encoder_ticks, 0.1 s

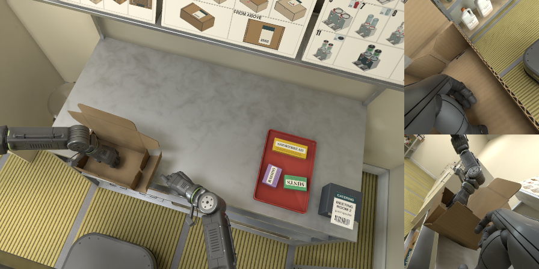R joints 18 69 -35 102 130 -46 -78, 449 -242 822, 16 42 -89, 32 83 45, 34, tips 13 7 93, 12 72 94, 5 36 63, -9 33 55, -18 33 50. L joints 74 26 -99 88 84 -56 -26, 475 35 741, -1 30 -95, -3 95 30, 35, tips 13 -15 105, 18 -63 105, 3 -63 105, -11 -64 102, -23 -65 91. Torso joints 651. Base. Camera 248 -393 1829, 38 9 -92, 28 -96 2
2253,2835,1650,3212,3528,1528,1160,34,13,7,93,12,72,94,5,36,63,-9,33,55,-18,33,50,2889,2341,922,3053,3006,1410,1749,35,13,-15,105,18,-63,105,3,-63,105,-11,-64,102,-23,-65,91,651,0,0,2048

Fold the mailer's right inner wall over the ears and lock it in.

2256,2834,1649,3210,3527,1526,1161,51,14,-3,103,15,84,104,4,51,92,-10,40,81,-17,33,66,2883,2335,914,3043,2998,1412,1750,47,13,-15,105,18,-87,103,3,-64,105,-10,-63,102,-23,-65,91,650,0,0,2048
